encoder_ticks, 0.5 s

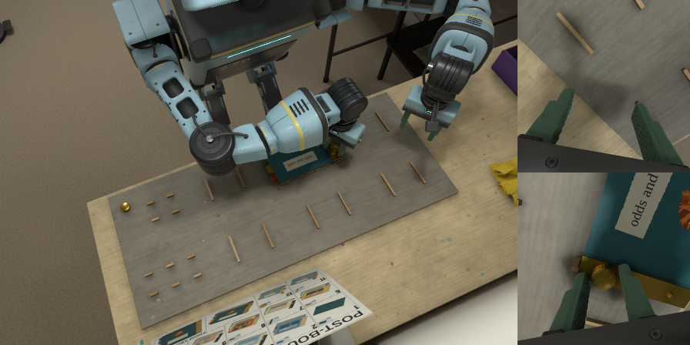R joints 118 -4 -84 89 -95 96 150, 425 105 53, 0 0 -100, -85 -53 0, 33. L joints 126 58 -83 110 -85 98 -2, 490 299 109, 0 0 -100, -81 -59 0, 64. Torso joints 322. Base. Camera 847 -250 954, -43 14 -89, 39 92 -4
3393,2007,1089,3064,972,3142,3756,33,3484,2710,1098,3295,1079,3166,2023,64,322,0,0,2048

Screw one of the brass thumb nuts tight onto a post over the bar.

3406,2009,1076,3066,983,3127,3043,33,3484,2710,1098,3295,1079,3166,2023,64,322,0,0,2048
